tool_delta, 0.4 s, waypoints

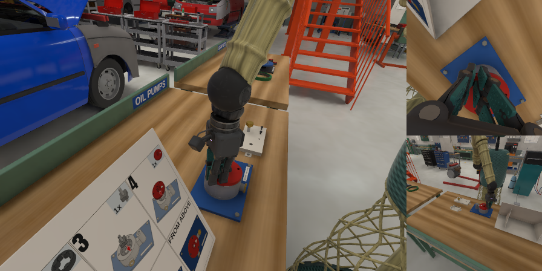R 65 386 405, 1 100 -1, -32 1 95, 8. Base. Camera 477, 4 55 84, 100 -8 0

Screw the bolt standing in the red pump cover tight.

R498506501499501564497 B500500500
